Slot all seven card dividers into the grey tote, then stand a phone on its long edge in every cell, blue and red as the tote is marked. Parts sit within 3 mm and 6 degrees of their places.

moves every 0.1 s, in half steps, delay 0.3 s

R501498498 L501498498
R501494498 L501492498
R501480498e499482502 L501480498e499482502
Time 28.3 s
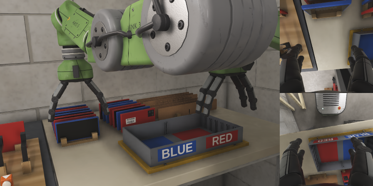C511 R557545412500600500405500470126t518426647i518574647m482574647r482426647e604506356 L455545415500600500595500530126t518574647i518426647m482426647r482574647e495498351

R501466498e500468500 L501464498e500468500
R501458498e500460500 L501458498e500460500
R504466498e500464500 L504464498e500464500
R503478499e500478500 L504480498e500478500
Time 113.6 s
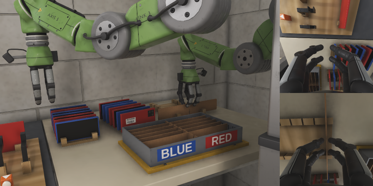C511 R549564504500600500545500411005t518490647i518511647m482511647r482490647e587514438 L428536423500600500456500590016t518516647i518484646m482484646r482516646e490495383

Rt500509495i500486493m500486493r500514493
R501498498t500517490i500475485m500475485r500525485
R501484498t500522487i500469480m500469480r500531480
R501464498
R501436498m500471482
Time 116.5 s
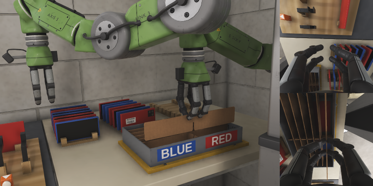C511 R535550417500600501542501409000t518494646i518507646m482507646r482494646e605515431 L428536423500600500456500590016t518516647i518484646m482484646r482516646e490495383

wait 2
R504502498500498500500
R505506496
R504508498500498500500
R504510498
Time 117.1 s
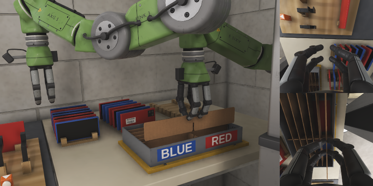C511 R535550417500600500542500409000t518494646i518507646m482507646r482494646e605516431 L428536423500600500456500590016t518516647i518484646m482484646r482516646e490495383

R503510500
R501510498
R501510498
R501512498
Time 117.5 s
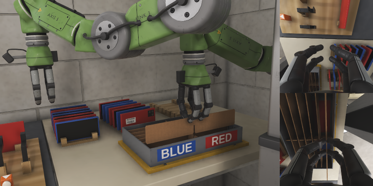C511 R536553416500600500543500410000t518494646i518507646m482507646r482494646e606517431 L428536423500600500456500590016t518516647i518484646m482484646r482516646e490495383

R503512500
R503512500
R501510498
R501510498
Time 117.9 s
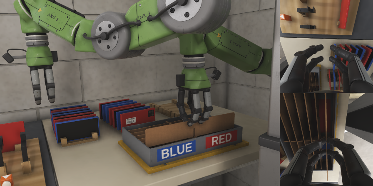C511 R536555416500600500543500410000t518494646i518507646m482507646r482494646e606518431 L428536423500600500456500590016t518516647i518484646m482484646r482516646e490495383

R503512500
R503512500
R501510498
R502510497
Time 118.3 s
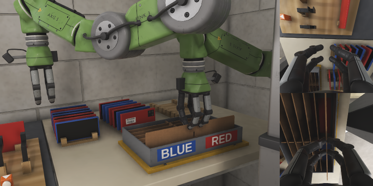C511 R536558416500600500544500410000t518494646i518507646m482507646r482494646e607520431 L428536423500600500456500590016t518516647i518484646m482484646r482516646e490495383

R501510498
R503512500
R503512500
R501510498
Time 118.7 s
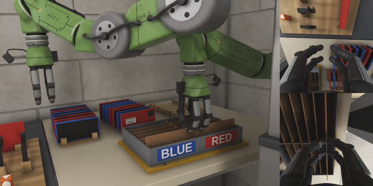C511 R536560416500600500543500410000t518494646i518507646m482507646r482494646e607521431 L428536423500600500456500590016t518516647i518484646m482484646r482516646e490495383

R501510498
R503512500498500499500
R503512500
hold
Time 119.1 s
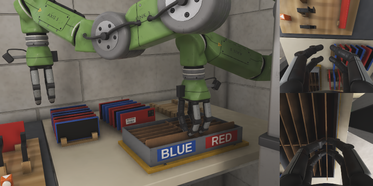C511 R535562416500600500544500410000t518494646i518507646m482507646r482494646e607522431 L428536423500600500456500590016t518516647i518484646m482484646r482516646e490495383

R501502498
hold
hold
Rt500519490i500473484m500473484r500527484 L511506511
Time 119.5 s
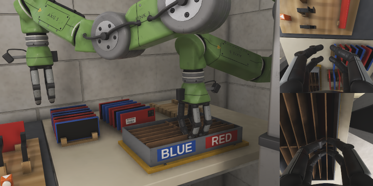C511 R535564416501600499544499410000t518494646i518507646m482507646r482494646e608523431 L428536423500600500456500590016t518516647i518484646m482484646r482516646e490495383

Rt500509496i500487494m500487494r500513494 L522514527502500501500
R503494500t500499500i500500501m500500501r500500501 L535524543506502502500
R503486500i500501500m500501500r500499500 L544530554509502505500
R502474497t500499499i500501499m500501499r500499499 L551538562509502505500
R501460498t500499499i500502499m500501499r500499499 L551542562509502505500
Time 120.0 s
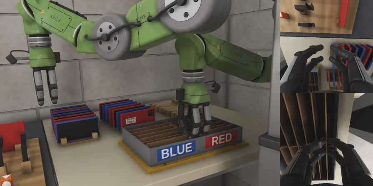C511 R536564416501600499543499410000t518494646i518507646m482507646r482494646e608523431 L430537426500600500456500590016t518516647i518484646m482484646r482516646e491496384

R504440505t500497499i500503499m500503499r500497499 L542542553509502505500
R505428516t500492500i500507500m500507500r500492500 L534542541509502505500
R513440548t500493501i500505501 L523536526
R522460583m500504501r500495501 L511528511504502501500
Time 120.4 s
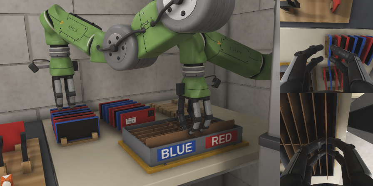C511 R536559416501600499544499410002t518492646i518510646m482510646r482492646e607521431 L439545439497600506458493590016t518516647i518484646m482484646r482516646e496502385

R526476604502500501500 L505514504
R526484611
R526488611
R527488612
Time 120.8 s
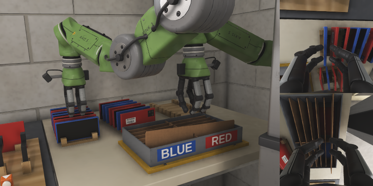C511 R538546429500600499543499410015t518484646i518516647m482516646r482484646e611511427 L444553445495599510459489591016t518516647i518484646m482484646r482516646e499507384

R526488611
R526488611
R527488612
R527488612
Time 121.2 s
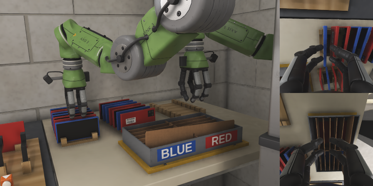C511 R543544449500600498544499410016t518484647i518516647m482516647r482484647e609508421 L444553446495599510459489591016t518516647i518484646m482484646r482516646e499507384

R527488612
R527488612
R526486606
R518490575
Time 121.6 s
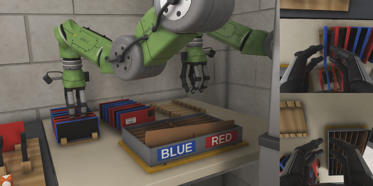C511 R548542473500600498544499410015t518484647i518516647m482516647r482484647e599504422 L444553445495599511459488591016t518516647i518484646m482484646r482516646e499507384

R510496533e493482512 Le500502500
R504498505
hold
hold
